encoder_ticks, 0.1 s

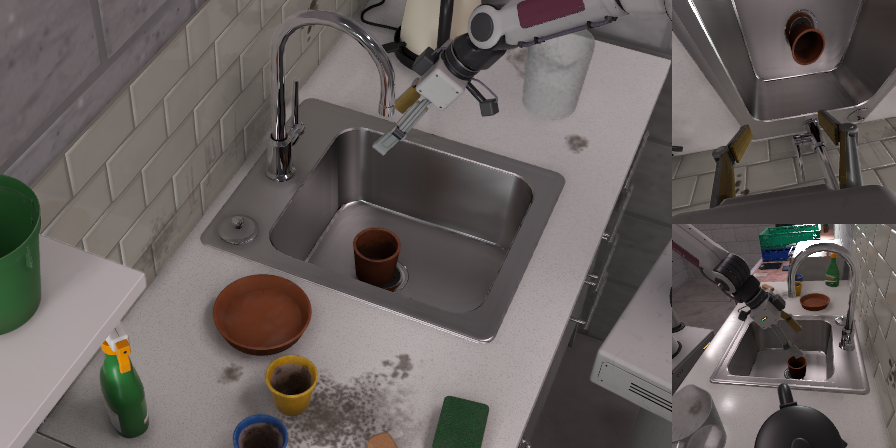R joints -1 19 109 28 23 -38, 617 61 1008, 52 19 -83, -28 96 5, 110. Camera -102 1331 2241, 38 -59 -71, -83 -56 2
2036,2265,3286,2371,2305,1617,110

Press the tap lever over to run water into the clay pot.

2057,2276,3223,2423,2367,1549,110
